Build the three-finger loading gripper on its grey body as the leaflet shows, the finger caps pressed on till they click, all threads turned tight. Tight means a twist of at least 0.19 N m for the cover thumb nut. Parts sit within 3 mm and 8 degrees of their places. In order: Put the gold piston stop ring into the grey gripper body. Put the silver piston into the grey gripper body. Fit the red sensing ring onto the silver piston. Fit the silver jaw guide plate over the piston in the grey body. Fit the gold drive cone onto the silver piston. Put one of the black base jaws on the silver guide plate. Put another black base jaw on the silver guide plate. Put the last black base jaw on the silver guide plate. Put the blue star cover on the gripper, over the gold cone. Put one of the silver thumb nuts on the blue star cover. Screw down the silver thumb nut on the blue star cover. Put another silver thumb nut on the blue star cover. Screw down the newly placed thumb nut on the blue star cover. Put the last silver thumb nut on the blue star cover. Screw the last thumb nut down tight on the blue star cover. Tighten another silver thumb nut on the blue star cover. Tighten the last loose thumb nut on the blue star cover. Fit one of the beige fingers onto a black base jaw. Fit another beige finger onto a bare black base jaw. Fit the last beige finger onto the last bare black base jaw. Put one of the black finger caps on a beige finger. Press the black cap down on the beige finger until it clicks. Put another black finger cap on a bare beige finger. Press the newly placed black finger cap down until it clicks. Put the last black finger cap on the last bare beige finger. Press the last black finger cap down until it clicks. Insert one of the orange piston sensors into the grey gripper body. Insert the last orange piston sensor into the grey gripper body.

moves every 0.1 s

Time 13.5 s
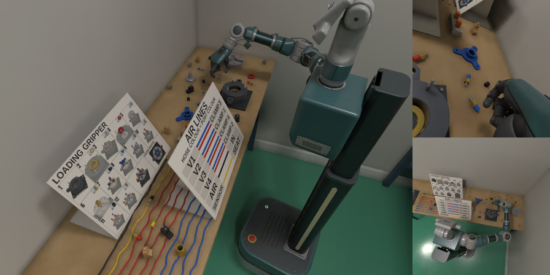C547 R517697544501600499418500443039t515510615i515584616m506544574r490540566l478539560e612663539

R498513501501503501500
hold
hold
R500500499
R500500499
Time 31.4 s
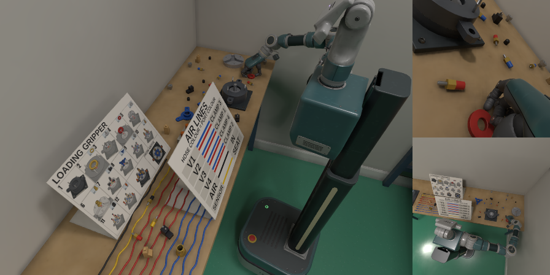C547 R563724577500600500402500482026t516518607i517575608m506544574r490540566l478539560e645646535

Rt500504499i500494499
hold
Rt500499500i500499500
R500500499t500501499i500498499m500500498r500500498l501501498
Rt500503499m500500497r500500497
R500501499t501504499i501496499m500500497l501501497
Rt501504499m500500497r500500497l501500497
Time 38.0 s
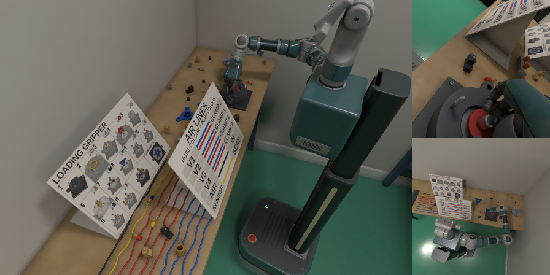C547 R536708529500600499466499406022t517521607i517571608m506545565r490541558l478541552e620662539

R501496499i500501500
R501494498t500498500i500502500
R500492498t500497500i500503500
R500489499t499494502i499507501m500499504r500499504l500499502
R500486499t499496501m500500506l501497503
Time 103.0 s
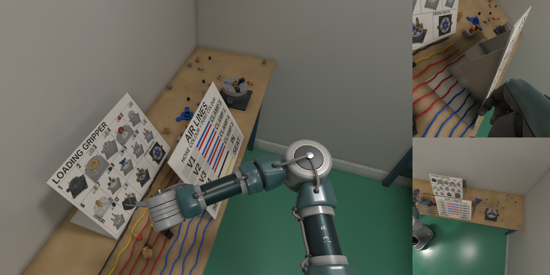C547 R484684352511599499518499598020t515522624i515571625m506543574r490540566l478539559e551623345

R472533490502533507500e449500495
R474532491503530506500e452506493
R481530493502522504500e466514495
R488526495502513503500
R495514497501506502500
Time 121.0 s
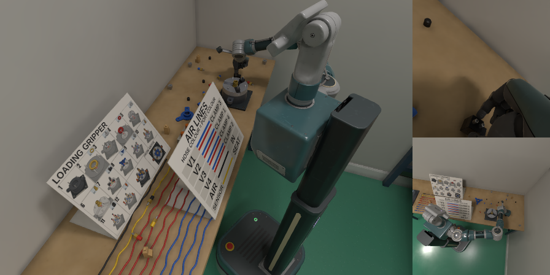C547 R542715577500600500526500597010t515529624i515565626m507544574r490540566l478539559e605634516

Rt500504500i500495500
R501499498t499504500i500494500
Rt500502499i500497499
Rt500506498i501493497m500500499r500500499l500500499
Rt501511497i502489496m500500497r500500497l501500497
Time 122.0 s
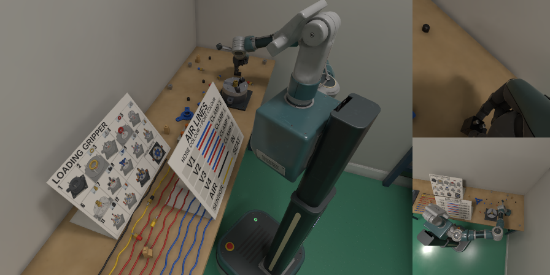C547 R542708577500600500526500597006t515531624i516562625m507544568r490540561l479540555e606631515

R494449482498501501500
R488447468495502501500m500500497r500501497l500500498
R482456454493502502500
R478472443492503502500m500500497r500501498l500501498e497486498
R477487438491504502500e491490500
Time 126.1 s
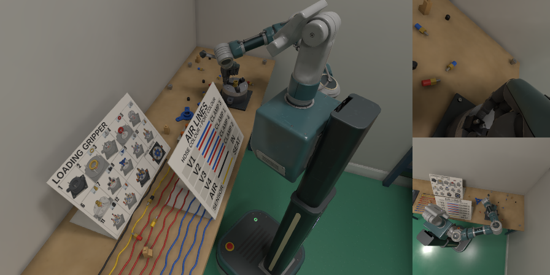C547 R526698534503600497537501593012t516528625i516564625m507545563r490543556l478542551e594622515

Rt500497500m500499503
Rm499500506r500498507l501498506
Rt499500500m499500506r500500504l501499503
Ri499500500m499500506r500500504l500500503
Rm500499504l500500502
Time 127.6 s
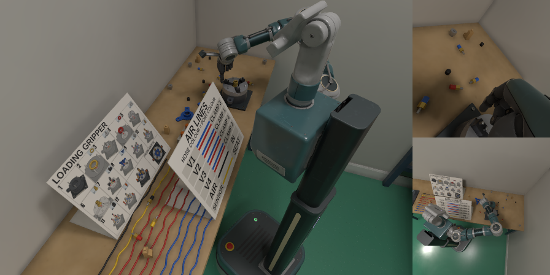C547 R517689529503600499492501600031t515514625i515579626m506543574r490540566l478539560e598618514

R477506484501462501500
R477507483501462501500e509506501
R477507483500462501500e506503500
R477507484500462501500
R478507484500462501500
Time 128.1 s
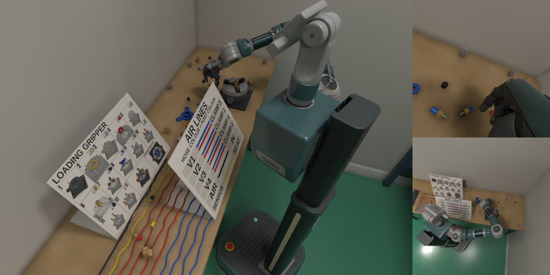C547 R505693521503600501429501570032t515514625i515579625m506543574r490540566l478539560e601621514

R478507484499462502500
R478507484499463502500
R478506484500463501500e486500501
R478506484500464501500e482504502
R478506486500465501500e482519504
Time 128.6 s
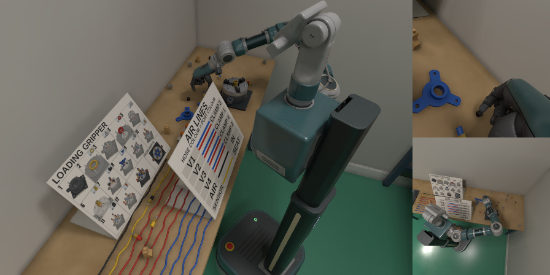C547 R493697512501600501400500508032t515514625i515579625m506543574r490540566l478539560e596623515

R479507486499465501500e481532505
R479508485499464500500
R478507484500462500500
R477507483500462501500
R477508484500463501500
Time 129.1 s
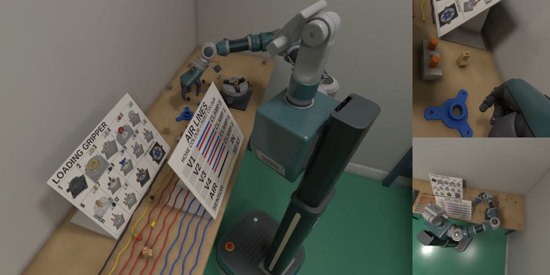C547 R481701505500600500418500443032t515514625i515579625m506543574r490540566l478539560e580638516

R479510485500464500500e451518489
R482512486500468500500
R487515490501478500500
R493515494501487500500
R497508497500494500500
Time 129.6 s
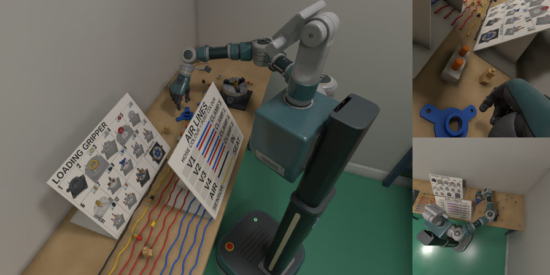C547 R473708499500600499454499411032t515514625i515579625m506543574r490540566l478539560e560646510

R500502498500498500500
hold
hold
R509509494501500500500
R516518489502500500500
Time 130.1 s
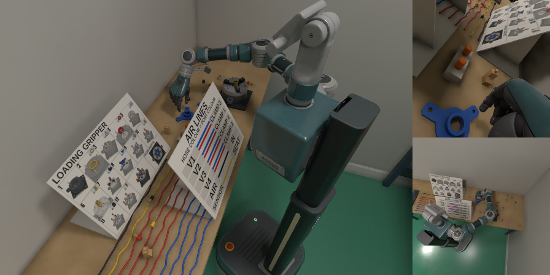C547 R474710498500600499456499410032t515514625i515579625m506543574r490540566l478539560e561647510

R514520492
R505516496t500505500i500497500
R500511498t500507500i500495500e498505498
R499506498i500495500e495500499
R500503499t500505500i500494500e498502499
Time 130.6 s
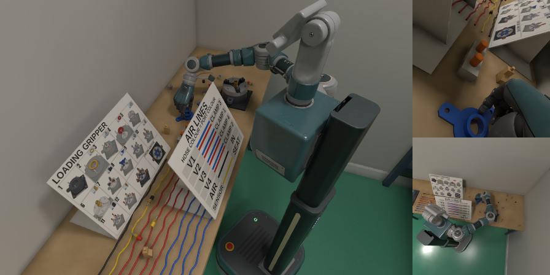C547 R477718496500600501456500410024t515520625i515575626m506543574r490540566l478539560e564650511

Rt500504500i500494500e499504499
Rt500499500i500494500
Rt500499500i500494500
Rt500503499i500496499
R501501499t501510498i501492498m500500499r500500498l501501499
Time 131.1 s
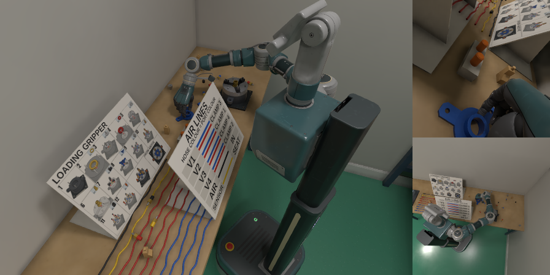C547 R477718496500600500456500410020t515521624i515569626m506543574r490540566l478539560e564651511

Rt501515497i502488497m500500497r500500497l501500497
Rt501515497i502486496
R500497498i502485496m500500497r500500497l501500497
R500490498m500500497r500500497
R502477500t501515497m500500497l501501498
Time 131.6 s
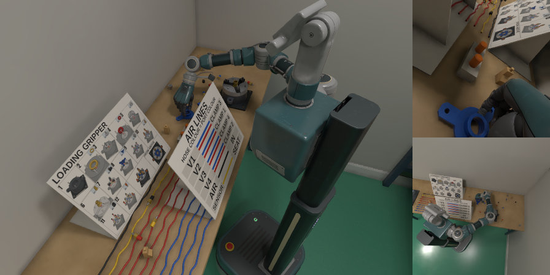C547 R477715496500600501456500410018t515523624i515568625m506544569r490540562l479539555e564650511

R506464501m500500497r500500497l500500498e508480505
R513453506500499500500e513475507
R524448512i502486497m500500497r500501497l500500498e524475508
R535451518500498500500e533479509
R543457522500498500500m500500497r500501498l500501498e538481507
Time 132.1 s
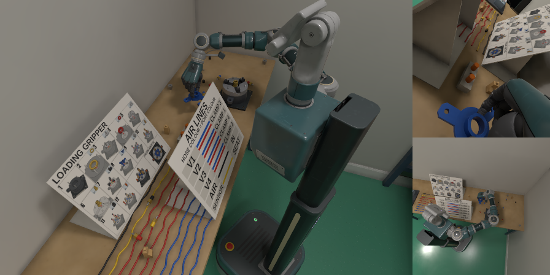C547 R490691503499600501458500409018t515523624i516569625m506544565r490540558l479540553e576638515

R549470526500498499500e541487505
R553481529500497499500e542494503
R555491530500497499500t502514497i501486496m500501499r500501499l500501499e541498501
R557497531500497499500
R556500530500497499500
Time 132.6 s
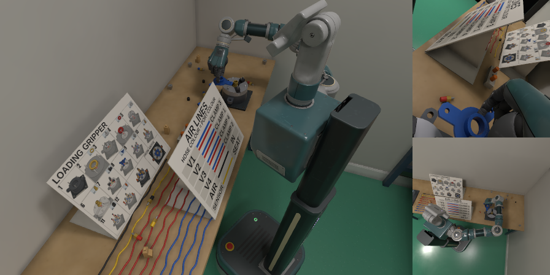C547 R516684518499600501462501408018t515523624i515569625m506544563r490541557l478541551e599634516

R553502529r499501499l500501500
R543507523500498499500e526502495
R529514515
R514514507
R505508502
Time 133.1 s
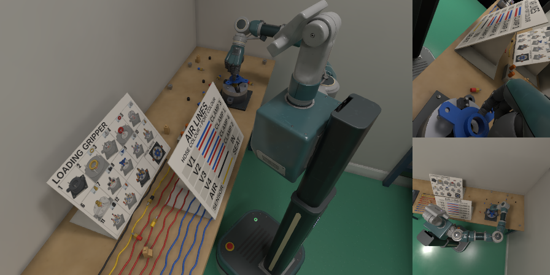C547 R536689530500600500464500407018t515523624i515568625m506545563r489542556l478542551e612637514

R501501499501499500500
hold
hold
R500500499500500499500
R499502499500499498500
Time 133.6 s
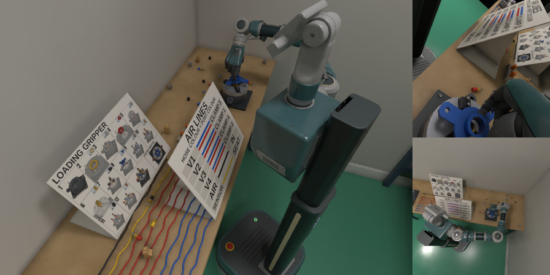C547 R536689530501600501465501406018t515523624i515568625m506545563r489542556l478542551e612637514

R499504498500499498500
R499504498
R500504499
R500504499
R500505498
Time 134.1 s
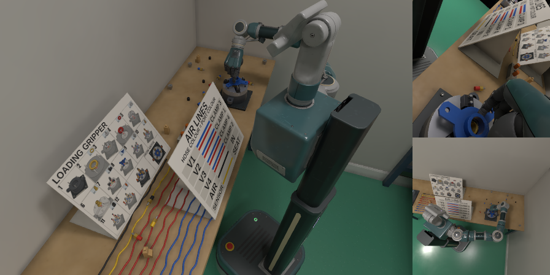C547 R536692530502600501466502406018t515523624i515568625m506545563r489542556l478542551e610638515

R500505498
R500504498
R500504499
R500504499
R500504499
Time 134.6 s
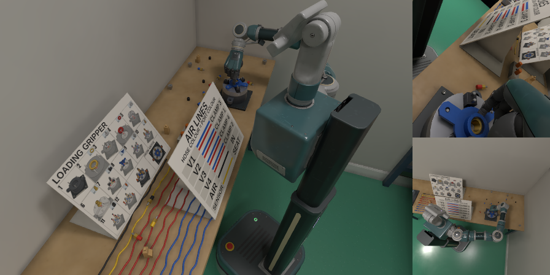C547 R536695530502600501466502406018t515523624i515568625m506545563r489542556l478542551e610639515

R500504498t500515497r500501500
R500504498
R500503498
hold
hold
R500499499
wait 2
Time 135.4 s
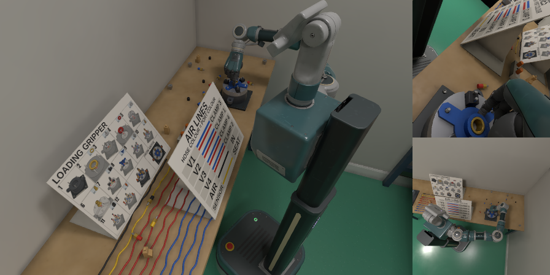C547 R536696530502600501466501406018t515523625i515568625m506545563r490543556l478542551e610639515

hold
R500500498t500509498i501492498
Rt500502500i500499500
Rt500499500i500501500
Rt500499500i500502500
Rt500498500i500502500
Rt500498500i500503500
Rt500495499i500507500m500499503r500499502l500499502
Rt500497499i500508500m500499507r500497504l500499503
Rt500498500i500507501m500498507r500498506l501498505
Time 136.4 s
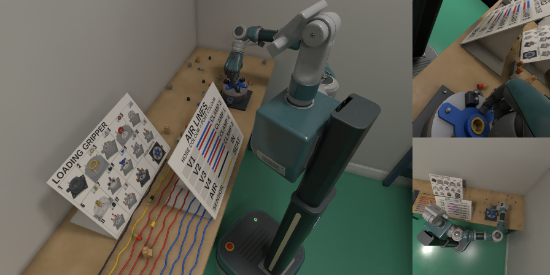C547 R536696530502600501466501406027t514517624i515575625m506544566r490541558l478541553e610639515

Ri501505500m500500506r500499504l501499503
Ri501500500m500500505l501498503
Ri500499500r500500502l501499503
R500499499t501501500i500498500
R500498499r500500502
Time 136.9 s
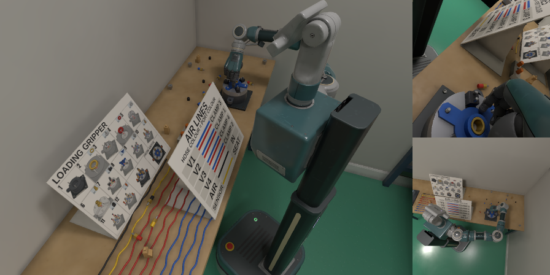C547 R536697530502600501466502406029t515517625i515578625m506543574r490540563l479539558e610639515

R500495499i500498500r500500502l500500502
R500490498r500500502
R495486499501501501500t500503500i500497500l500500501
R484485502501504503500t500505500i500496500
R470489506502509506500t500501500i500499500
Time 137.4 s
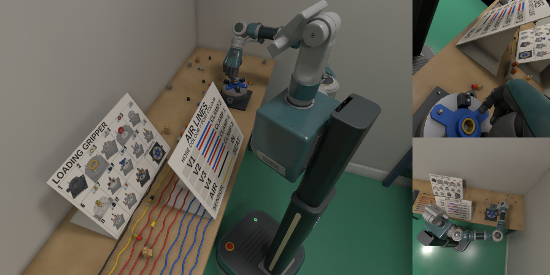C547 R533691530500600502464502407024t515519625i515574625m506543574r490540566l479539560e609638515

R458497509504512508500t500503500i500497500
R451505510505514509500t500499500i499500500e480502503
R448509510506515510500
R448509511507516510500i500501500
R448511511507516510500
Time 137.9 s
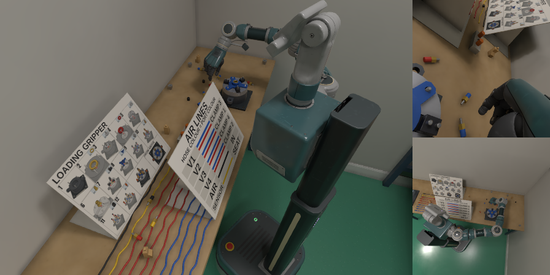C547 R509693536487599511443502418023t515520625i515573625m506543574r490540566l479539560e598640517

R447511510508516510500e474506501
R447511510509516509500e474504499
R447510510510516509500e469505499
R447511510510515508500e465506497
R448512510510515508500e463505495
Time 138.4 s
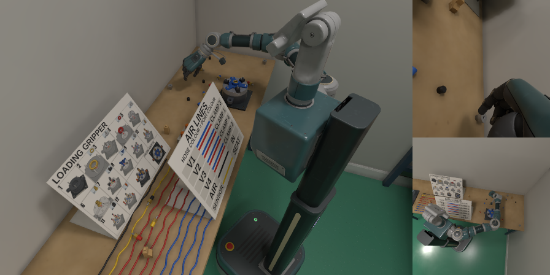C547 R477700544478592532420501440024t515519625i515574625m506543574r490540566l479539560e581642516

R451513509509514507500
R459516507508512506500
R471518504507509504500
R484516502505505502500
R494508500
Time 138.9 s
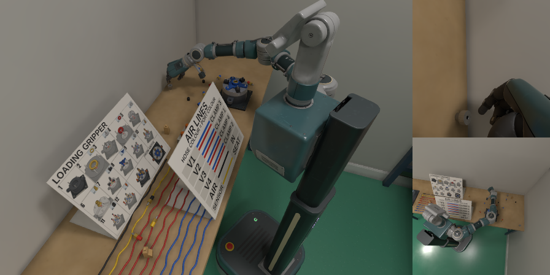C547 R458708548478585547410501456024t515519625i515574625m506543574r490540566l479539560e565645512

R499502499501501501500
hold
hold
R490507499
R482514500500501500500
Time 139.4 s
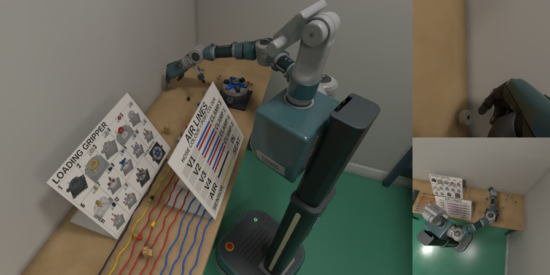C547 R456709549477585548410500457024t515519625i515574625m506543574r490540566l479539560e563647511

R486518499
R495516499t500503500i500498500
R501511499501500500500t500506500i500495500
R502506498
R500502498t500505500i500495500
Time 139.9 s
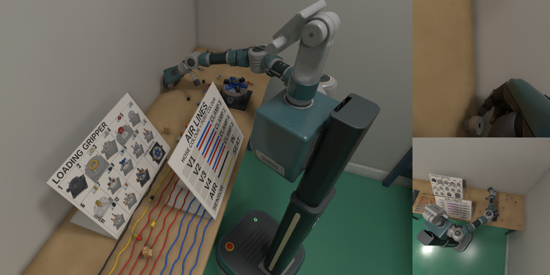C547 R453717549478585548409500458017t515524625i515570625m506543574r490540566l479539560e558653508

R500501498t500505500i500495500
Ri500495500
Rt500505500i500495500
Rt500501500i500498500
Rt500505498i500494498m500501499r500500499l500500499
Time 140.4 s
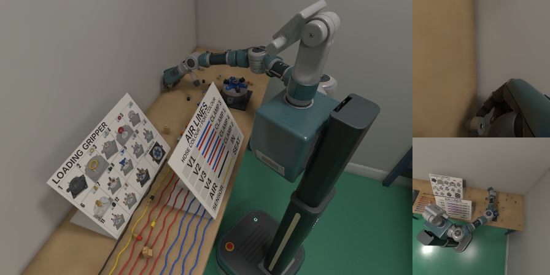C547 R452717549478585548409500458011t515528625i515566626m506543574r490540566l479539560e558653508

Rt500509497i501490497m500500497r500500497l501500497
Rt501512497i502489497m500500497
Rm500500497r500500497l501501497
R501499497m500500497r500500497l501501497
Rt501511497i501489497m500500497
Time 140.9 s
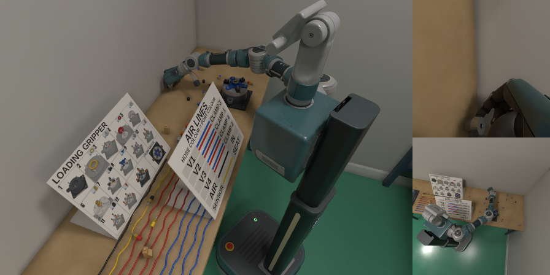C547 R453717549478585548409500458009t515529624i516565625m506544569r490540561l479540555e558653508

Rm500500497r500500497l500500498
hold
Rm500500497r500501497l500500498
R501495498
R500489498m500500497r500501498l500501498e499493501
R507480496500499500500e509485506
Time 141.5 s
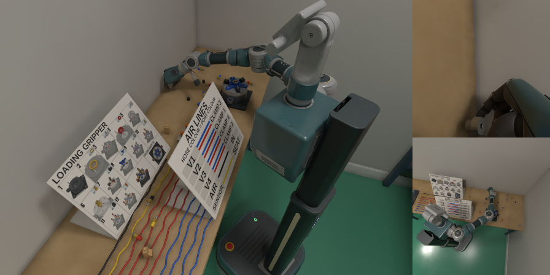C547 R453717548478585548409501458009t515529624i516565625m507544565r490541558l479540553e558651509

R520473490500498500500
R536471485500497500500m500501499r500501499l500501499
R549474480500495500500
R557477477500494500500e563480512
R559479476500494499500
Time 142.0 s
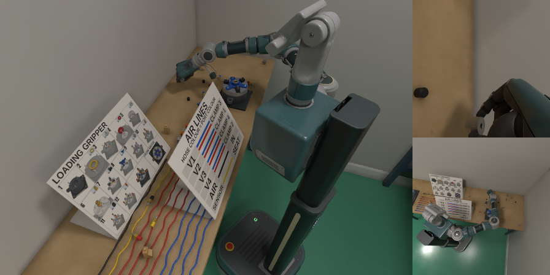C547 R473702541474584547413500451010t515530624i516565625m507545563r490542556l478542551e583638516

R559480476500494499500
R559481476499493499500e563494495
R559480476499493499500e563495490
R560481476500494499500e561498485
R558483476500494499500e558502481
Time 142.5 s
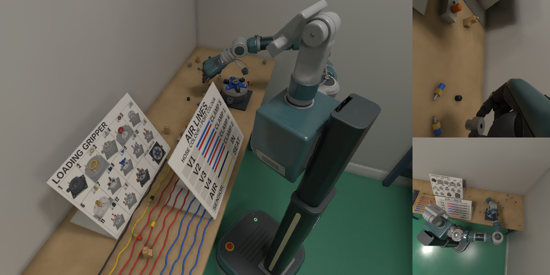C547 R505692529469584544419501442010t515530624i516565625m507545563r490542556l478542551e618634513

R556486477500494499500e555505477
R547492481500495499500e546505477
R534502486499496499500
R519506492
R507504497
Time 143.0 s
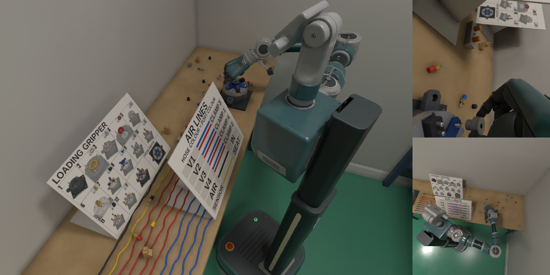C547 R527690520466585541424501435010t515530624i516565625m507545563r490542556l478542551e639637503

hold
hold
R500499498
R501500499500500501500
R502503500500500502500
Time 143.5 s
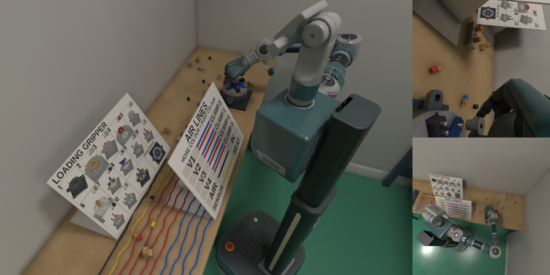C547 R527690521466585540424500435010t515530624i516565625m507545563r490542556l478542551e639637502

R502504501500500503500
R501504500
R500504498
R499503498
R500503498
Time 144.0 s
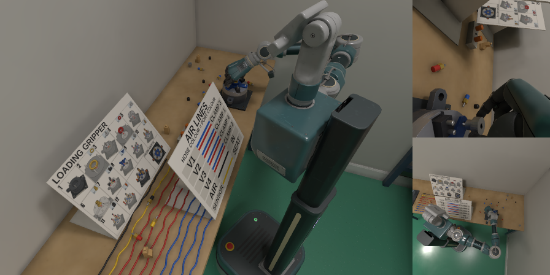C547 R527693521464584540424498435010t515530624i516565625m507545563r490542556l478542551e640638502

R500503499
R500502498
R500501498
hold
Rt503510497r499501499
hold
Rt502507498i501493498r500501500
Rt500502500i500498500r501500500
Rt500499500i500501500
Rt500499500i500501500r500499500
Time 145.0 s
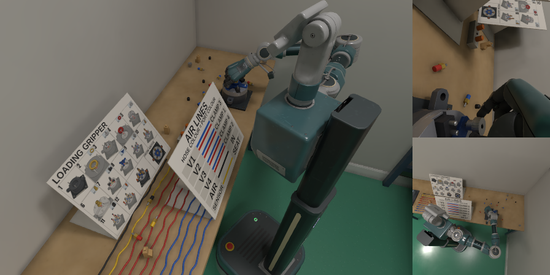C547 R527694521464584540424498435012t514528624i515566626m507545563r491543556l478542551e640638502

Rt500498500i500502500
R500499499t500497500i500502500
Ri500502500
Rm500499502r500499502l500499501
Rt501499500m500499506l500499504
Rt501499500r500499506l500499503
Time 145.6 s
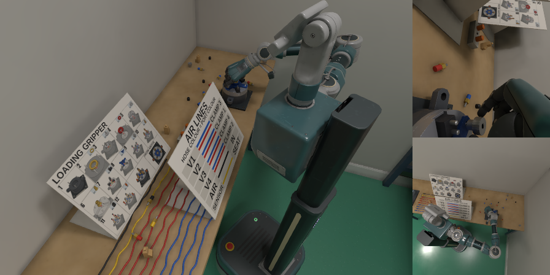C547 R528694521464584540424498435016t514526624i515569626m507544565r490541557l478541552e640638502

Rm500500506r500499504l501499505
Rm500500502
Rm500500502r500500502l500500503
R500498498m500500502r500500502l500500502
R500497498498500499500m500499503
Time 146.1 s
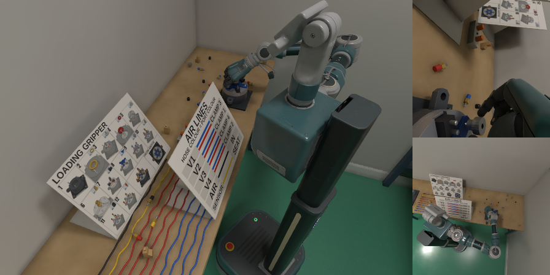C547 R528694521464584540424498435016t515525624i515569626m507543570r490540562l478540557e640638502

R499497499494500495500m500500502r500500502
R498498500491500491500m500500502r500500502l501500501
R497499500489500490500r500500502
R498499500489500490500m500501501
R499498500489500490500l500499501
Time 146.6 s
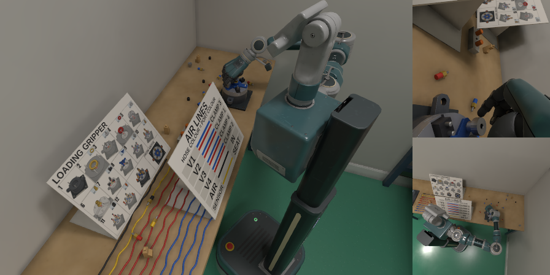C547 R527693521475593528423499436016t515525624i515569626m507543574r490540565l479540559e633636506

R499498500489500490500
R498499500489500490500e480493509
R498499500489499490500
R498499501489499490500
R502499500490500491500t500503500i500496500
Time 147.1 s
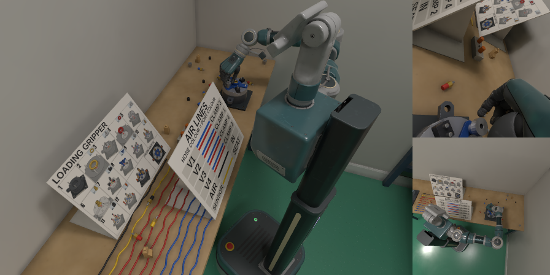C547 R527693521495600505424500435016t515525624i515569626m507544574r490540566l479539560e622634511

R512498497i500496499l500500499
R516498496t500499500i500498499l500501500
R503498502t501500500i500497499
R487499509t501504499i501494499l500500499
R483500517500500499500t501510498i501490498m500500497r500500497l500500497
